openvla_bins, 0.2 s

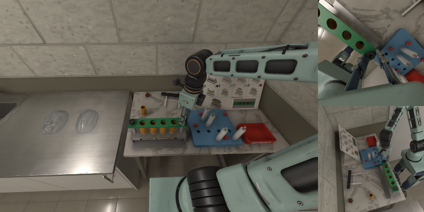R 124 59 560, 0 68 73, 56 -61 56, 37. Base. Camera 647, 0 -68 -74

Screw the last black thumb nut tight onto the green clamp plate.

128 128 128 128 69 64 67 128 128 128
